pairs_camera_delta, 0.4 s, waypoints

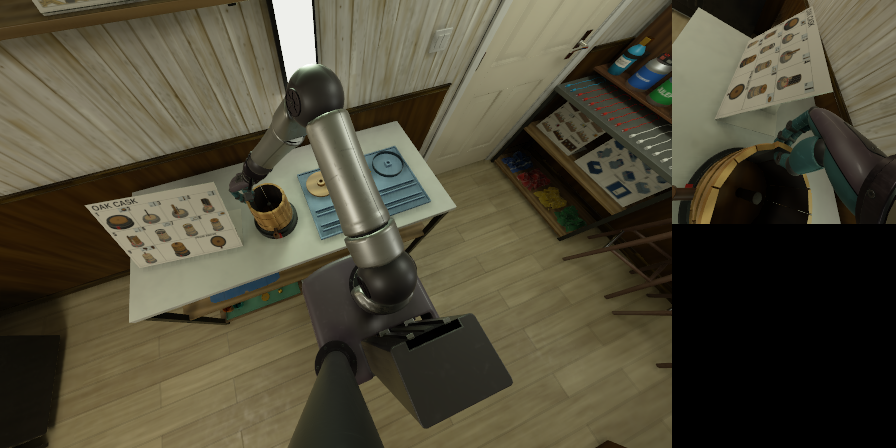R -340 -96 863, 1 41 91, -100 -7 4, 6, tips 14 35 124, 24 55 126, 6 57 125, -10 43 56, -22 42 51. Base. Camera 918, 0 -43 -90

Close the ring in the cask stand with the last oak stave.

position x=+4 y=+5 z=+10 rotation rx=+0.0 ry=-1.1 rz=+0.5 grip=-6 thumb thumb_x=+1 thumb_y=+10 thumb_z=-3 index index_x=-1 index_y=-6 index_z=-2 middle middle_x=+0 middle_y=-3 middle_z=-1 ring ring_x=+0 ring_y=-1 ring_z=+1 little little_x=+1 little_y=+0 little_z=+0
